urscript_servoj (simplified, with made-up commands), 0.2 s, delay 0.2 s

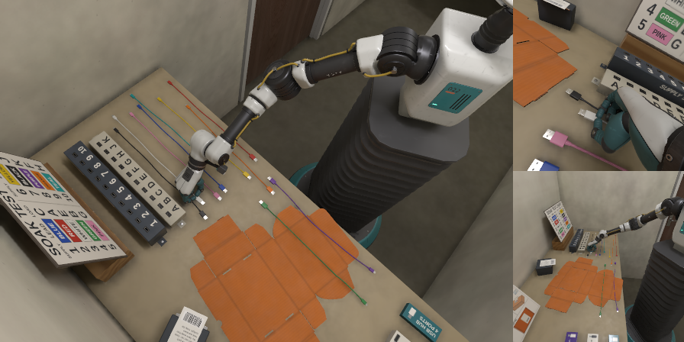R joints -4 53 60 75 -30 -2, 352 -642 816, 13 21 -97, 86 -50 0, 0, tips 18 38 106, 19 53 108, 6 43 71, -10 40 63, -21 39 57. Torso joints 458. Base. Camera 748 -460 2041, -41 0 -91, -23 97 11
servoj([-0.0784, 0.9193, 1.0410, 1.3071, -0.5285, -0.0355])
rq_move(255)
set_thumb([0.018, 0.038, 0.106])
set_index([0.019, 0.053, 0.108])
set_middle([0.006, 0.043, 0.071])
set_ring([-0.010, 0.040, 0.063])
set_little([-0.021, 0.039, 0.057])
set_torso([0.458])
set_base([0.000, 0.000, 0.0000])

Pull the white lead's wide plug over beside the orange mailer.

servoj([-0.1875, 0.9990, 1.1735, 1.2784, -0.5074, 0.1254])
set_thumb([0.018, 0.040, 0.105])
set_index([0.020, 0.049, 0.106])
set_middle([0.006, 0.043, 0.067])
set_ring([-0.010, 0.041, 0.060])
set_little([-0.021, 0.040, 0.054])
set_base([0.000, 0.000, 0.0004])
